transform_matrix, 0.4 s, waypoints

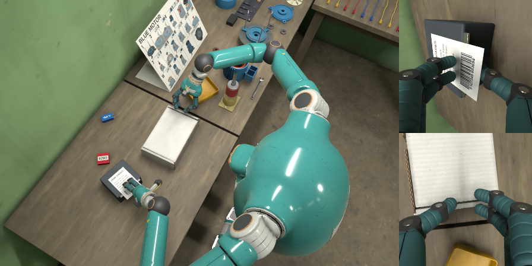R 491 -155 922, 16 43 -89, 99 -1 17, 23, tips 0 -20 145, 12 20 147, -12 20 147. L 484 238 881, 69 -17 -70, -68 18 -71, 25, tips 0 22 145, 12 -20 147, -12 -21 147. Base. Camera 124 471 2086, 19 -42 -89, -87 -48 5
right matrix: -0.061 0.985 0.158 0.491 0.902 -0.014 0.431 -0.155 0.427 0.169 -0.888 0.922; gripper: 0.023; thumb: 0.000 -0.020 0.145; index: 0.012 0.020 0.147; middle: -0.012 0.020 0.147
left matrix: -0.249 -0.682 0.688 0.484 -0.969 0.177 -0.175 0.238 -0.002 -0.710 -0.705 0.881; gripper: 0.025; thumb: 0.000 0.022 0.145; index: 0.012 -0.020 0.147; middle: -0.012 -0.021 0.147
base: 0.000 0.000 0.000

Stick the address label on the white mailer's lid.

right matrix: -0.061 0.985 0.159 0.491 0.902 -0.014 0.431 -0.155 0.427 0.169 -0.888 0.922; thumb: 0.000 -0.021 0.146
left matrix: -0.253 -0.680 0.688 0.484 -0.967 0.180 -0.178 0.238 -0.003 -0.710 -0.704 0.883; gripper: 0.016; thumb: 0.000 0.018 0.144; index: 0.012 -0.017 0.146; middle: -0.012 -0.017 0.146
base: 0.000 0.000 -0.001
